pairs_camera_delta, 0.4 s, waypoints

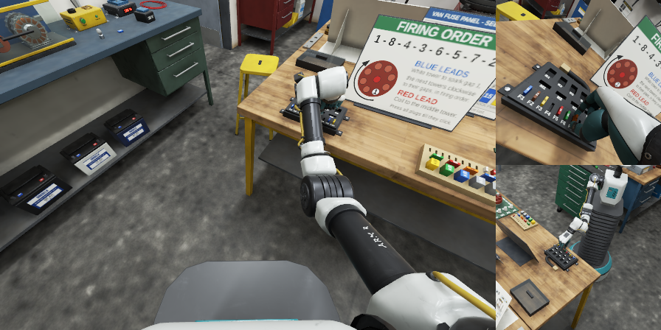R 278 -195 734, 3 55 83, 54 -71 45, 4, tips 16 34 123, 16 61 125, 6 45 63, -10 43 56, -22 42 51. Base. Camera 531, 0 -59 -81

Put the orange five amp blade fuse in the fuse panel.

position x=+0 y=+10 z=+10 rotation rx=-0.5 ry=-0.6 rz=+0.4 grip=-4 thumb thumb_x=+5 thumb_y=+37 thumb_z=-20 index index_x=+8 index_y=-38 index_z=-22 middle middle_x=+0 middle_y=+0 middle_z=+0 ring ring_x=+0 ring_y=-1 ring_z=+1 little little_x=+0 little_y=+0 little_z=+0 | base forward=+0 left=+0 turn_left=+0.0
